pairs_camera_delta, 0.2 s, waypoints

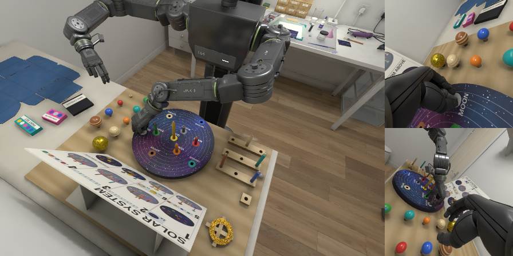R -351 -195 729, 13 79 59, 58 42 -70, 30, tips 13 18 104, 20 60 105, 5 61 105, -8 34 55, -18 33 50. L -201 4 736, -8 62 78, 90 -30 32, 7, tips 13 -29 105, 17 -48 105, 3 -49 105, -8 -33 56, -18 -33 50. Base. Camera 1488, 6 -61 -79

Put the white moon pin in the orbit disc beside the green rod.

R: position x=+0 y=+0 z=+0 thumb thumb_x=+0 thumb_y=+0 thumb_z=+0 index index_x=+1 index_y=+0 index_z=+1 middle middle_x=+0 middle_y=+0 middle_z=+0 ring ring_x=+0 ring_y=+0 ring_z=+0 little little_x=+0 little_y=+0 little_z=+1 | L: position x=+0 y=-7 z=-10 grip=+4 thumb thumb_x=-1 thumb_y=+3 thumb_z=+0 index index_x=+0 index_y=-3 index_z=-1 middle middle_x=+0 middle_y=-2 middle_z=-1 ring ring_x=+0 ring_y=+0 ring_z=+0 little little_x=+0 little_y=+0 little_z=+0 | base forward=+0 left=+0 turn_left=+0.0
